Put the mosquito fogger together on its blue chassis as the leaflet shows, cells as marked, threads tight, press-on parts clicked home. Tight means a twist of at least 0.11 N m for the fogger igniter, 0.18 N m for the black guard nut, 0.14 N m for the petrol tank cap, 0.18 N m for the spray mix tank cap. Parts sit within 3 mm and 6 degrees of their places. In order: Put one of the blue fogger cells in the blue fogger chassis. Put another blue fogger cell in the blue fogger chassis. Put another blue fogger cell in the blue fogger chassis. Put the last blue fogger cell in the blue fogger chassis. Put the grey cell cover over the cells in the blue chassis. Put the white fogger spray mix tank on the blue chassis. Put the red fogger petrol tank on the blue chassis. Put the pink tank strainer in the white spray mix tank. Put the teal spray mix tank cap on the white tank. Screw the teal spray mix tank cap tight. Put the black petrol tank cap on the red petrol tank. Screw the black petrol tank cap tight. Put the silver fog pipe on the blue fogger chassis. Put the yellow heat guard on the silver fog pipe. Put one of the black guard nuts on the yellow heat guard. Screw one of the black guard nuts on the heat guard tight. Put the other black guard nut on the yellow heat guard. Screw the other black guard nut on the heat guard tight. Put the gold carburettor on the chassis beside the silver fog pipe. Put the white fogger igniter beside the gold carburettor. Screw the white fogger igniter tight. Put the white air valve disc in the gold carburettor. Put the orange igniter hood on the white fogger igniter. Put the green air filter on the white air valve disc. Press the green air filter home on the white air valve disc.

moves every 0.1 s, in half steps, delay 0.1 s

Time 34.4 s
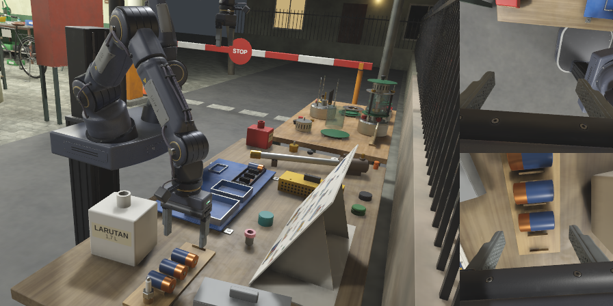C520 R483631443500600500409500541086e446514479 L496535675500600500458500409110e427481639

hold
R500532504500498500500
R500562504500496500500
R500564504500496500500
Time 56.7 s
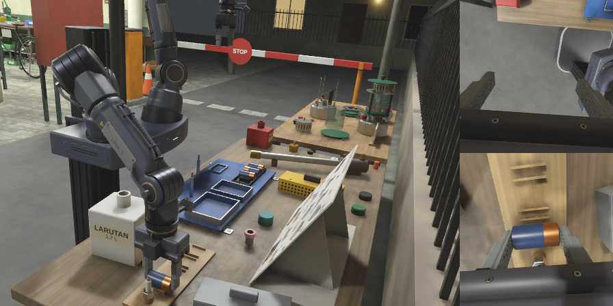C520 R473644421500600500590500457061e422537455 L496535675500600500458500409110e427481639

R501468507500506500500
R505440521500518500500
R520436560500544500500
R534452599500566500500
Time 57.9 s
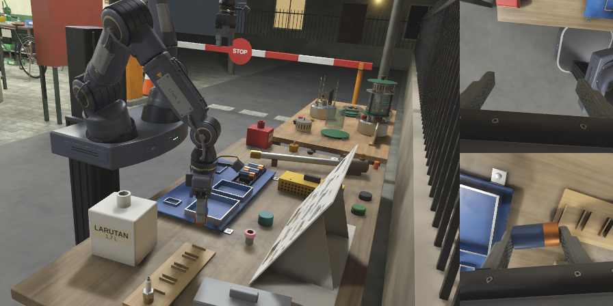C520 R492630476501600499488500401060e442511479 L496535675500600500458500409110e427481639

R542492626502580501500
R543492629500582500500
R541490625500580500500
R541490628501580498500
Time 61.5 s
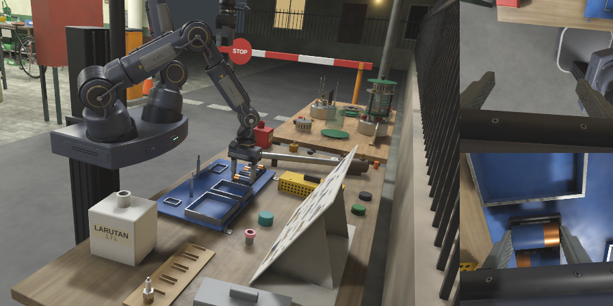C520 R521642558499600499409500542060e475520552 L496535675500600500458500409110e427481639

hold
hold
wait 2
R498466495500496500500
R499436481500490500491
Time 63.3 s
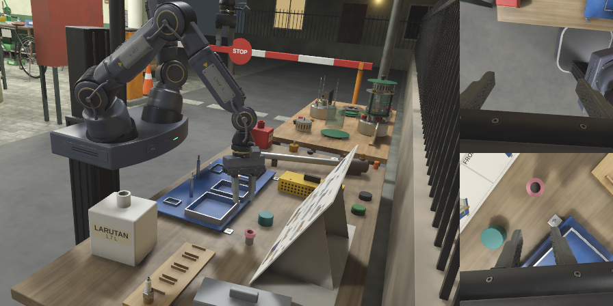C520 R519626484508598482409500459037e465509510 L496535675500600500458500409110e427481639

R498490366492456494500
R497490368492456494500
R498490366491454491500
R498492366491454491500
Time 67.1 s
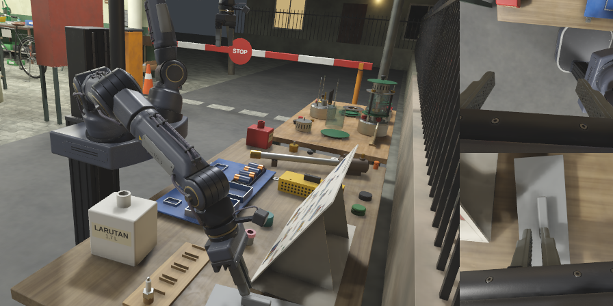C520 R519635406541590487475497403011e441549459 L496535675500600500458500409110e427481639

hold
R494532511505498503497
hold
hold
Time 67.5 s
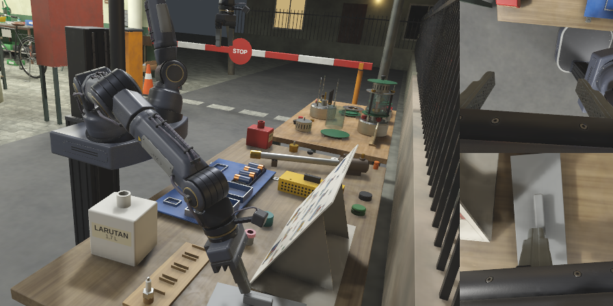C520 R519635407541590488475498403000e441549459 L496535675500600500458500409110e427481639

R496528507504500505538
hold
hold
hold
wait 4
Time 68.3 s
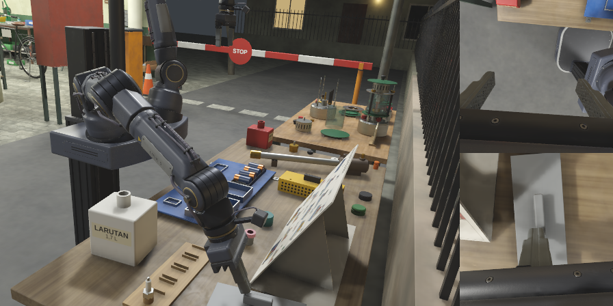C520 R519635407541590488475499403000e441550459 L496535675500600500458500409110e427481639

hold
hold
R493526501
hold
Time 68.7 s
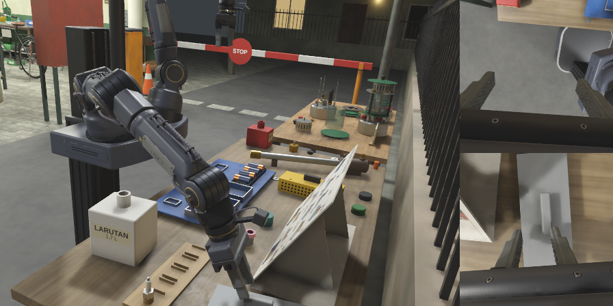C520 R520635408541591488475499403037e441549459 L496535675500600500458500409110e427481639

hold
R491504500
R492480498
R496452498
R498432499
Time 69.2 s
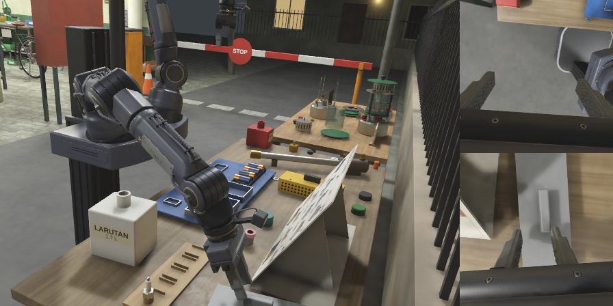C520 R518635407539591489475499403038e441548459 L496535675500600500458500409110e427481639

R496438503
R497450501
R497472501
R497490501
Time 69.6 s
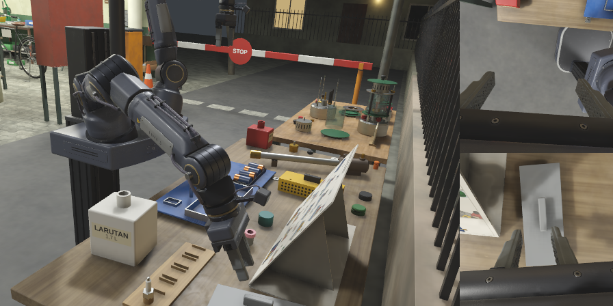C520 R518622407539591490475500403038e439541460 L496535675500600500458500409110e427481639

hold
hold
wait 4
R506498488500502500500
R514498478
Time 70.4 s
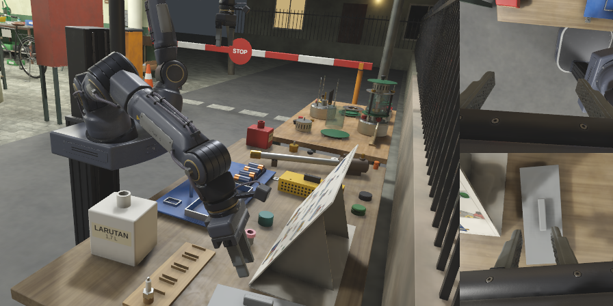C520 R518621407539591490475500403038e439540460 L496535675500600500458500409110e427481639

R513500484500502500500
R505498496
hold
hold
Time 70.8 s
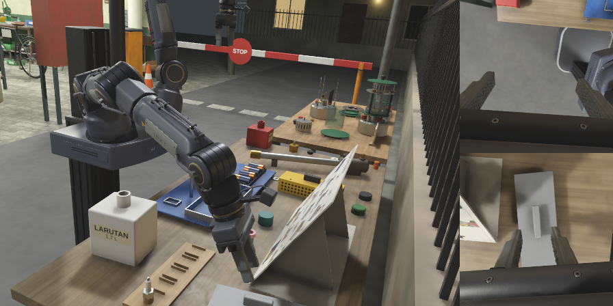C520 R521621404539591489474500403038e442545461 L496535675500600500458500409110e427481639

B500499500
B504491500
B510478500
B517464499
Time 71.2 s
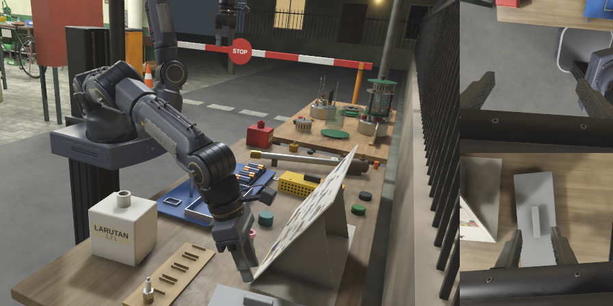C520 R520621403539591489474500404038e442545460 L496535674500600500458500409110e427481638

B521456499
B521455499
B518461499
B512475499
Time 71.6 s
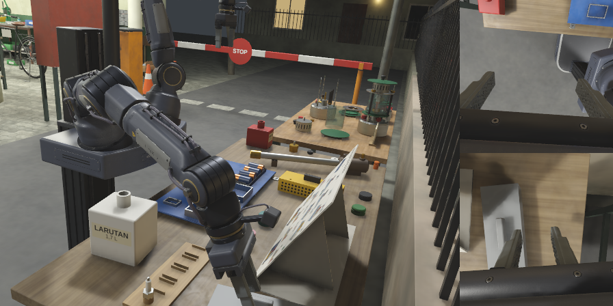C520 R520622383539591489473500404038e442545441 L496535654500600500458500409110e427481619

hold
hold
hold
hold
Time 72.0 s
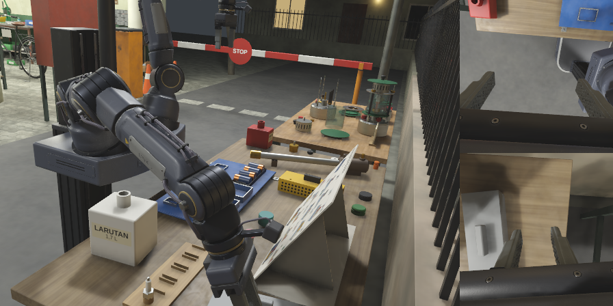C520 R520621376539591489473500404038e442544433 L496535647500600500458500409110e427481612

hold
hold
hold
hold
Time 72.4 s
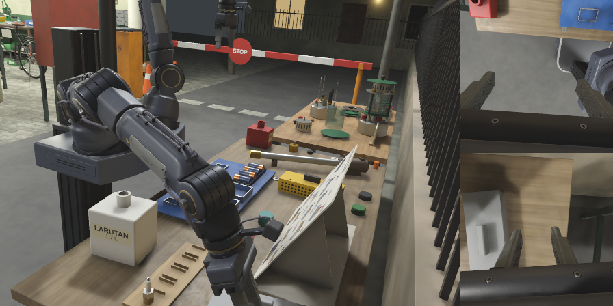C520 R520621376539591489473500404038e442545434 L497535647500600500458500409110e427481612

R507498531
R517498563
R524496592
R527496604500498500500
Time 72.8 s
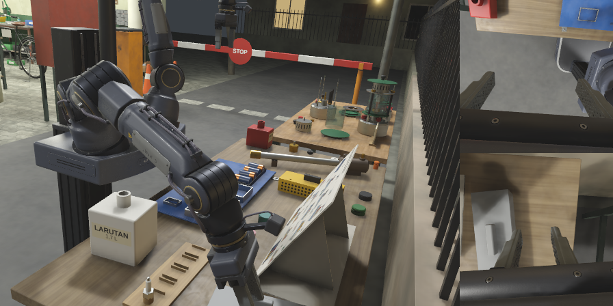C520 R522621382539591489473500404038e442540435 L496535647500600500458500409110e427481612

R525496594
R517498567
R508498536
R502498513
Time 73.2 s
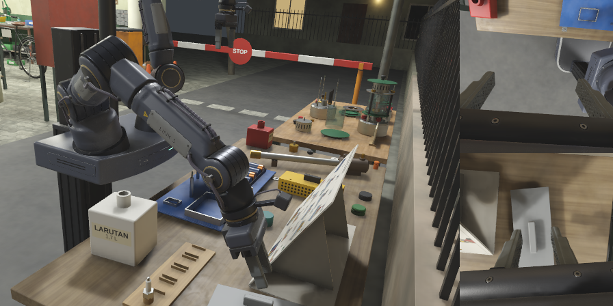C520 R527621399539591489474500403038e444530440 L497535647500600500458500409110e427481612

hold
hold
hold
R492526503
R487554502
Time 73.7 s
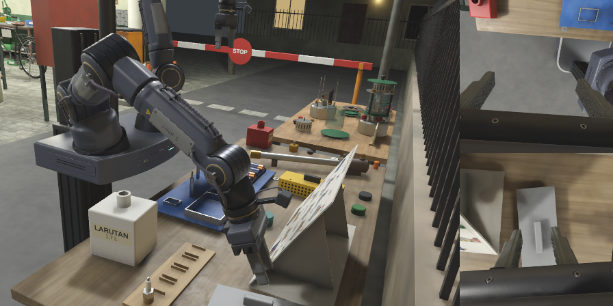C520 R528621402539591489474500403038e444529440 L497535647500600500458500409110e427481612

R488570501
R496564500
R497550501
R497534501500502500491
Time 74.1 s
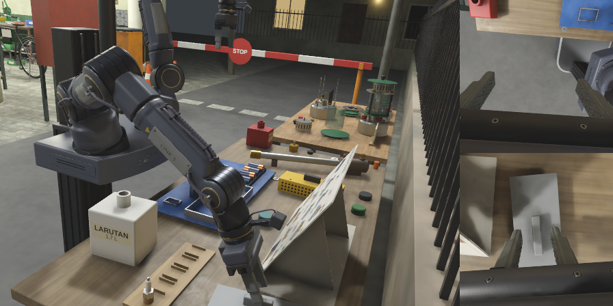C520 R526634402539591490474500403038e445536438 L497535647500600500458500409110e427481612

R497514501
R499504502500500500500
hold
R499498502500500500491
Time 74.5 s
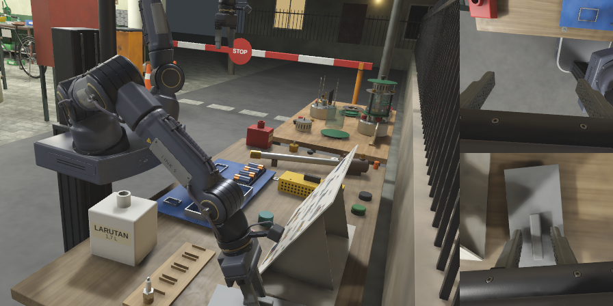C520 R526639402539591489474500404031e446539438 L497535647500600500458500409110e427481612

hold
R497498501500500500491
hold
R497498501500500500494
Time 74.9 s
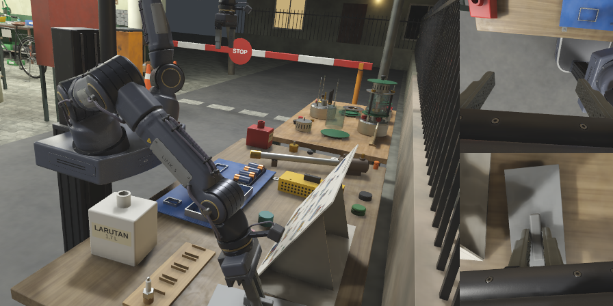C520 R526639402539592490474500404015e447539438 L497535647500600500458500409110e427481612

hold
R500498500498500499494
hold
R499498502
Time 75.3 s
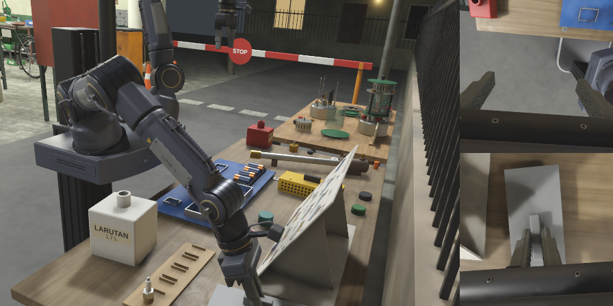C520 R526639402539592489474500404013e447539438 L497535647500600500458500409110e427481612

hold
hold
R499466502
R499430502
R499392502
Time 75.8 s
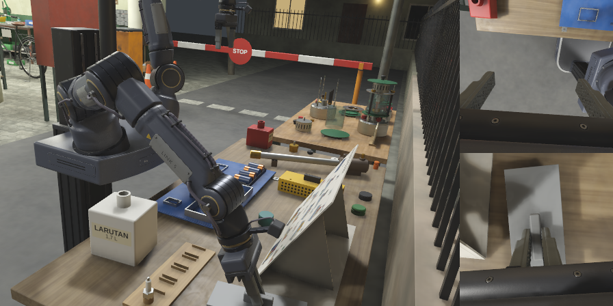C520 R526637402539591489474500404013e446537438 L497535647500600500458500409110e427481612

R498374504
R499364506
R498362508
R495366513
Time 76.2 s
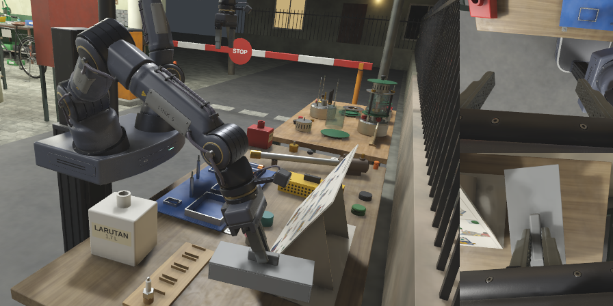C520 R526608403539591489474500404013e441522442 L497535647500600500458500409110e427481612

R494364515e471446525
R494366524
R492372532500496500500
R489378555500484500500
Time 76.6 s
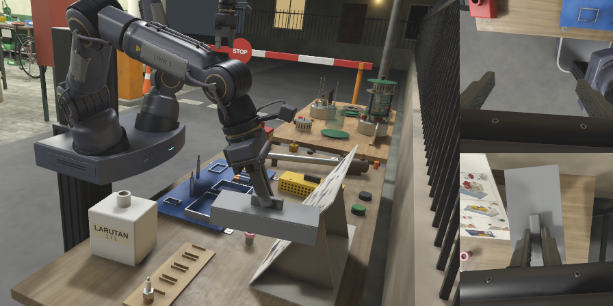C520 R525580407539591489474500403013e435510448 L497535647500600500458500409110e427481612

R482400577502474501500
R477436603502470501500
R474474627500468500500
R471496636500468500500
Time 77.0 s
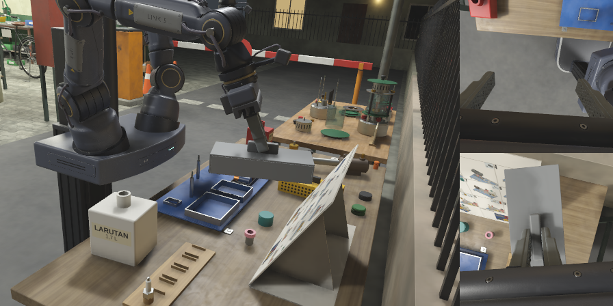C520 R522562421540591496489500401013e427499456 L497535647500600500458500409110e427481612

R470498635500468500500
R470500635502468501500
R470500635502468501500
R469498637500468500500
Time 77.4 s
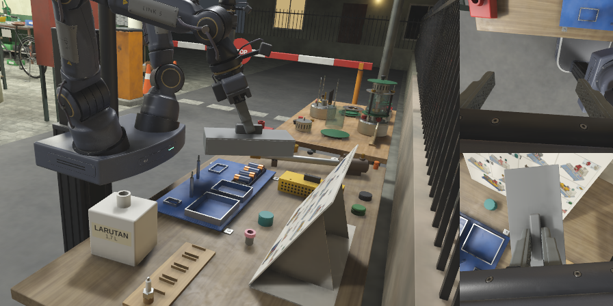C520 R516562454540592506516500401013e418492463 L497535647500600500458500409110e427481612

R471498638500466500500
R477498635500468500500
R487498638502468501500
R500498638502468501500
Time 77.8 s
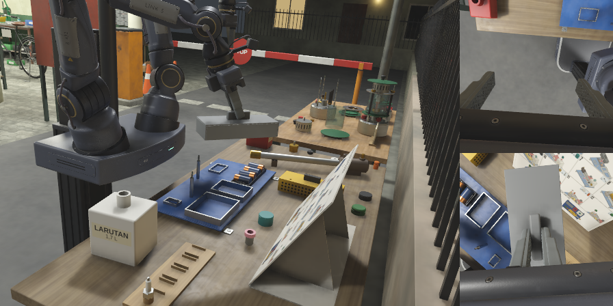C520 R511562483537592515539499408013e413488468 L497535647500600500458500409110e427481612

R510500636502468501500e546506502
R520498635501468498500e562512503
R527498634501468498500
R530498633500468500500
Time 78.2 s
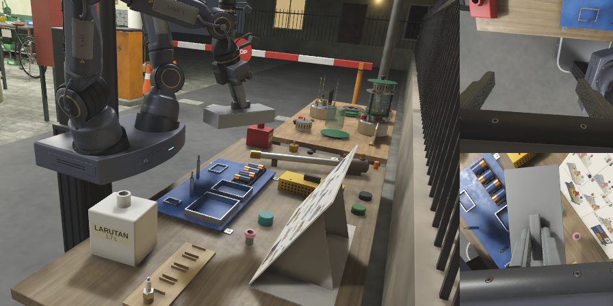C520 R514562512532592524559500420013e422489470 L497535647500600500458500409110e427481612

R531498631500468500500
R530498633501468498500
R529498635501468498500
R530500633501468498500
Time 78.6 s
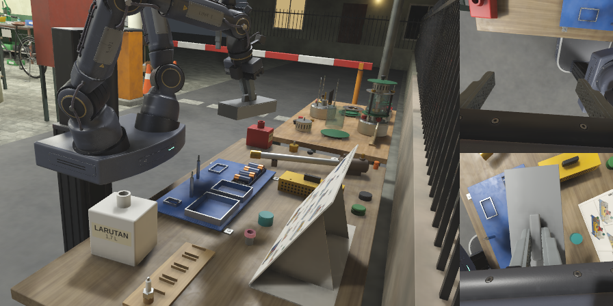C520 R521562540526592530577500436013e441493476 L497535648500600500458500409110e427481612

R528510628500468500500
R524544610501470498500
R516582585501474498500
R511612557503484499500
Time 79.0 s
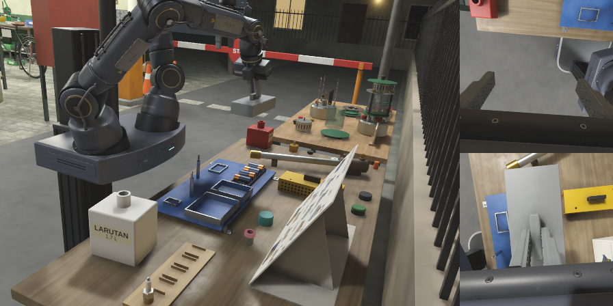C520 R526566564519592535588500453013e459501490 L497535648500600500458500409110e427481612

R506624535
R503634520e546552520
R501632512e544554519
R500630504e540556519
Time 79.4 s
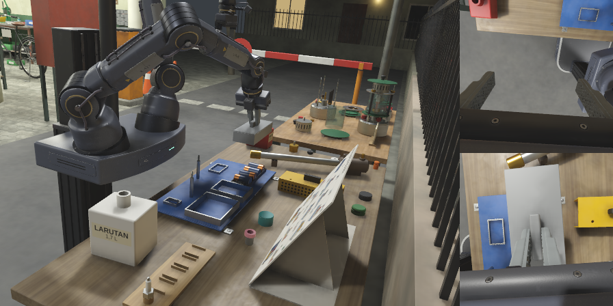C520 R529596574516591537591500459013e471512497 L497535648500600500458500409110e427481612

R499624502e537558519
R498602499e530550516
R496574498e522538514
R497536496e511520508
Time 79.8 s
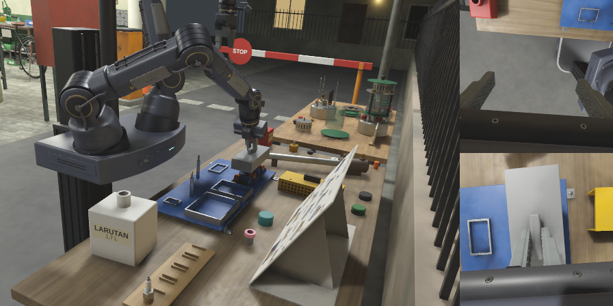C520 R529620575516591537591500459013e478524500 L497535648500600500458500409110e427481612

R497510496e504506502
hold
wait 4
R497498496
hold
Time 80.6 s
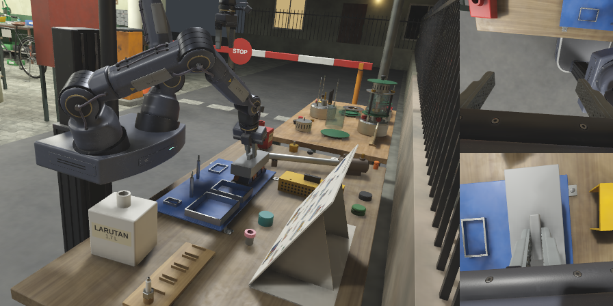C520 R529623575517591537591500459013e480526501 L497535648500600500458500409110e427481612

hold
hold
R496516500
R495536502498500499500
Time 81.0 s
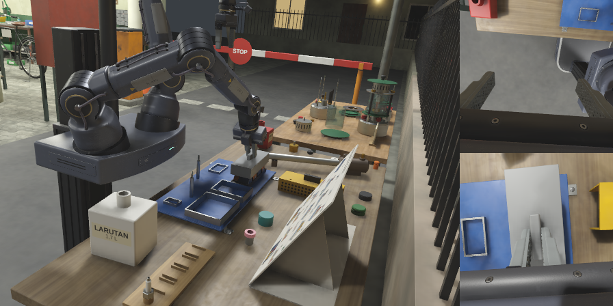C520 R529623574517591537591500459013e480526501 L497535648500600500458500409110e427481612

R496538500
R497526501
R498512499
hold
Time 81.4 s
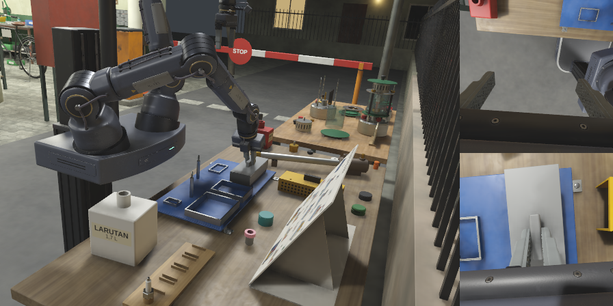C520 R529630575517592536591500459013e481529503 L497535648500600500458500409110e427481612

hold
hold
R496508500
R496518498
R498514499
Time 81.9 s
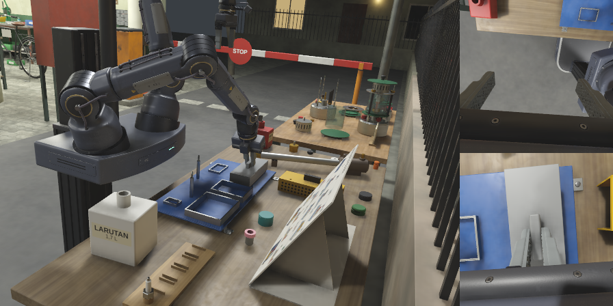C520 R529632575517592536591500459013e482530504 L497535648500600500458500409110e427481612

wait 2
R496506498
R496512498
R496516498
R496520498
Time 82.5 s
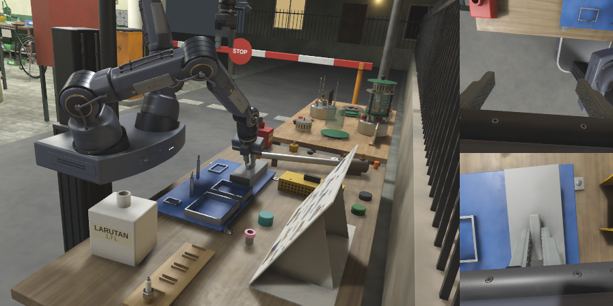C520 R529633575517592536591500459013e482531504 L497535648500600500458500409110e427481612

hold
R496518498
R496512498
R496506498
R496500498
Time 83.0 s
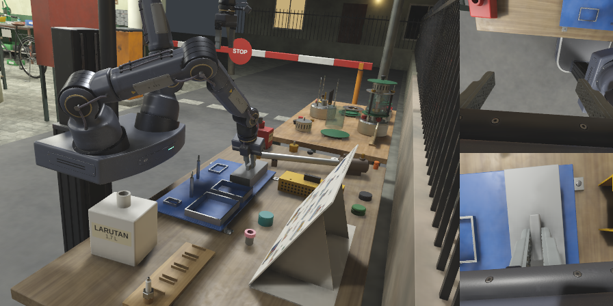C520 R529634575517591537591499459013e482532504 L497535648500600500458500409110e427481612

R496494498
R496492498
hold
hold
hold
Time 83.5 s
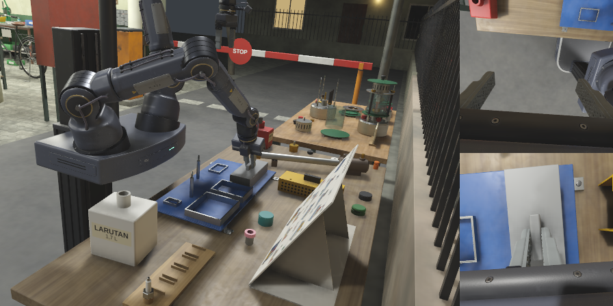C520 R529634575517591537591499459013e482531504 L497535648500600500458500409110e427481612

R496492498500500500514
hold
hold
hold
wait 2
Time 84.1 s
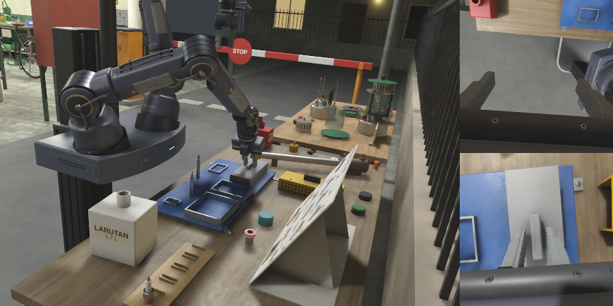C520 R529633575517591537591499459027e482531504 L497535648500600500458500409110e427481612

hold
hold
hold
R494470495500500500531
R486442484497498501500
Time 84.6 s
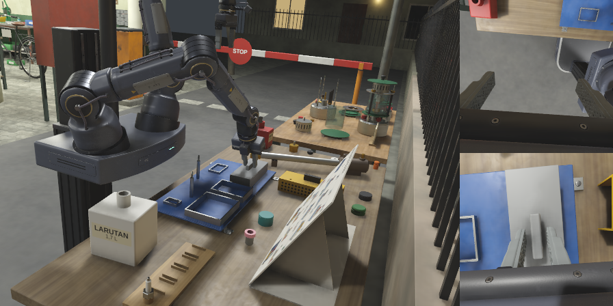C520 R529632575517592537591500459027e482531504 L497535648500600500458500409110e427481612

R463436454497492501500
R440448421496486503500
R428462401496484503500
R422474394495484502500e450462406
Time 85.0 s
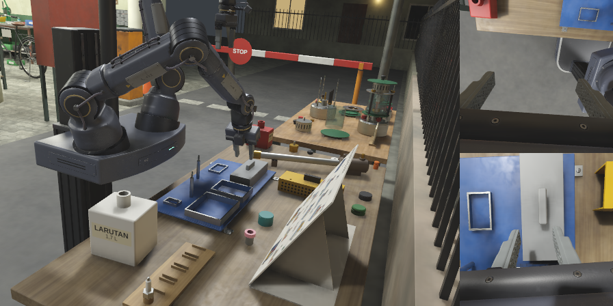C520 R520620563514592535594500465050e476520494 L497535648500600500458500409110e427481612

R420480395495484502500
R421482393495484502500
R421482393495484502500
R419484392494484503500
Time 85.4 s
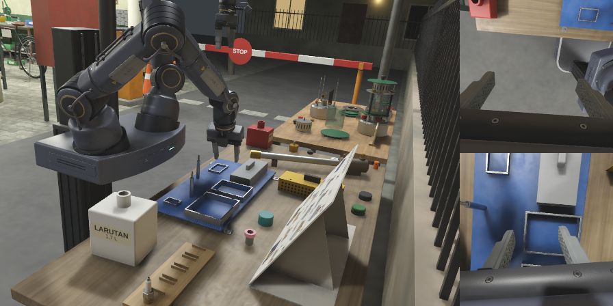C520 R504616540509594533597499476058e464512475 L497535648500600500458500409110e427481612

R420482395495482502500
R422482394495484502500
R422482391495484502500
R422484394495484502500
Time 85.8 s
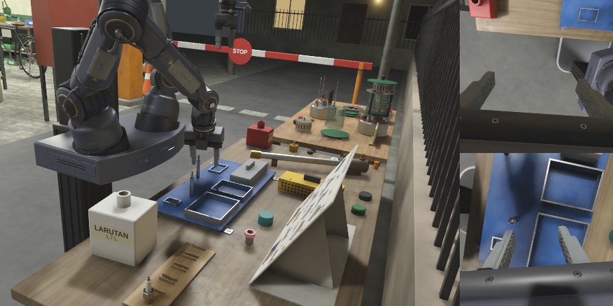C520 R487612518505595530599499488058e445507459 L497535647500600500458500409110e427481612

R421484396495484502500
R421482393495484502500
R421482393495484502500
R421482393495484502500
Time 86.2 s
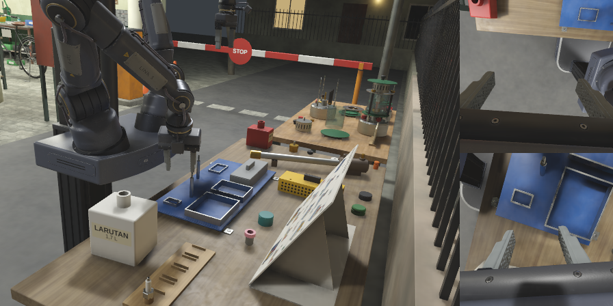C520 R471609495501596527600500499058e422502451 L497535647500600500458500409110e427481612

R424482395496484500500
R424484395494482499500e413474529
R425484398493484501500
R429484402495484502500
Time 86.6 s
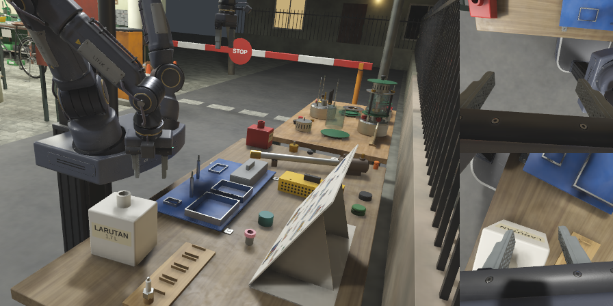C520 R454605473498597523599499512058e400496455 L496535647500600500458500409110e427481612

R443486418496488500500
R457490439496490500500
R476494467
hold
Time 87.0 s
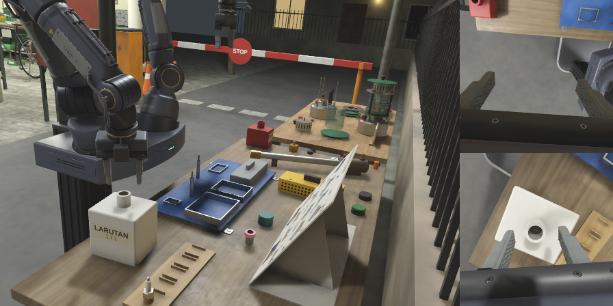C520 R443603457496598520598500519058e392491462 L496535647500600500458500409110e427481612

hold
R500500500500500500500
R499500502
R499504502
R501522503
